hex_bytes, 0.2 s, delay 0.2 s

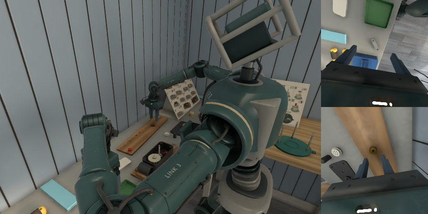R -37 578 1057, 0 100 0, -79 1 62, 37. L -173 465 426, 1 100 0, 85 0 -53, 99. Base. Camera 1494, 0 43 90, 100 -1 0

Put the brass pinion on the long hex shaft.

8197F78B48047FD864AA58008008008008008001AA800800800
